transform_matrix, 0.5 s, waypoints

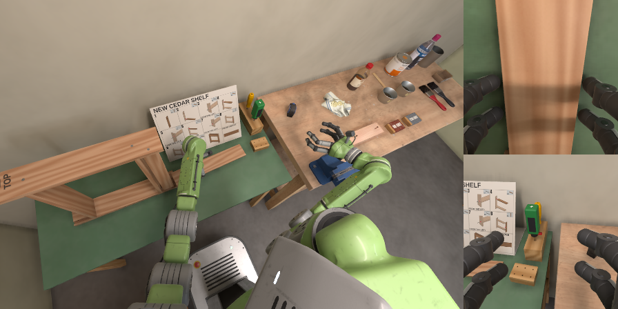R 408 -525 338, 93 17 -34, 18 -98 -1, 71, tips 18 -44 147, 18 44 147, -18 44 147, -18 -43 146. L 560 -38 24, 0 4 -100, -100 -7 -1, 80, tips 18 48 147, 18 -48 147, -18 -48 147, -18 48 146. Base. Camera 175 56 1035, 35 -27 -90, -41 -90 11
right matrix: 0.335 0.177 0.926 0.408 0.053 -0.984 0.169 -0.525 0.941 -0.008 -0.339 0.338; gripper: 0.071; thumb: 0.018 -0.044 0.147; index: 0.018 0.044 0.147; middle: -0.018 0.044 0.147; ring: -0.018 -0.043 0.146
left matrix: 0.070 -0.998 0.005 0.560 -0.997 -0.070 0.042 -0.038 -0.041 -0.008 -0.999 0.024; gripper: 0.080; thumb: 0.018 0.048 0.147; index: 0.018 -0.048 0.147; middle: -0.018 -0.048 0.147; ring: -0.018 0.048 0.146
base: 0.000 0.000 0.000

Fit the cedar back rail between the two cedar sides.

right gripper: 0.072; ring: -0.018 -0.044 0.146
left matrix: 0.070 -0.998 0.005 0.559 -0.997 -0.070 0.042 -0.039 -0.041 -0.008 -0.999 0.021; gripper: 0.062; thumb: 0.018 0.036 0.147; index: 0.018 -0.037 0.147; middle: -0.018 -0.037 0.147; ring: -0.018 0.036 0.146
